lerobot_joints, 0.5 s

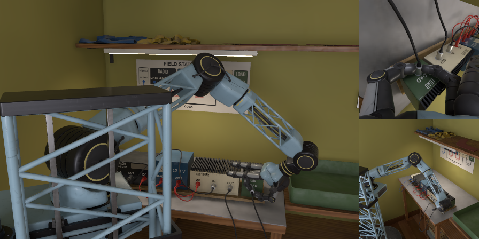R joints 62 67 -42 85 -107 -91 4, 248 -665 49, 62 34 -71, 46 58 67, 9, tips 0 -18 157, 30 123 159, 0 14 160, -30 126 155. Torso joints 541. Base. Camera -719 98 636, 88 -40 -24, -41 -91 1
{"j1.pos": 62.4, "j2.pos": 67.3, "j3.pos": -42.3, "j4.pos": 84.9, "j5.pos": -106.6, "j6.pos": -91.0, "j7.pos": 3.7, "grip.pos": 6, "thumb_x.pos": 0.0, "thumb_y.pos": -18.2, "thumb_z.pos": 157.3, "index_x.pos": 30.3, "index_y.pos": 122.6, "index_z.pos": 158.9, "middle_x.pos": 0.0, "middle_y.pos": 14.5, "middle_z.pos": 160.0, "ring_x.pos": -30.3, "ring_y.pos": 126.3, "ring_z.pos": 155.5, "t1.pos": 540.5, "forward.pos": 0.0, "left.pos": 0.0, "turn_left.pos": 0.0}

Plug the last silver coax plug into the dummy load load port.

{"j1.pos": 62.3, "j2.pos": 67.1, "j3.pos": -42.4, "j4.pos": 85.0, "j5.pos": -106.6, "j6.pos": -91.0, "j7.pos": 3.7, "grip.pos": 8, "thumb_x.pos": 0.0, "thumb_y.pos": -19.3, "thumb_z.pos": 157.4, "index_x.pos": 30.3, "index_y.pos": 123.5, "index_z.pos": 159.0, "middle_x.pos": 0.0, "middle_y.pos": 15.8, "middle_z.pos": 160.0, "ring_x.pos": -30.3, "ring_y.pos": 126.0, "ring_z.pos": 155.7, "t1.pos": 540.6, "forward.pos": 0.2, "left.pos": 0.0, "turn_left.pos": 0.0}
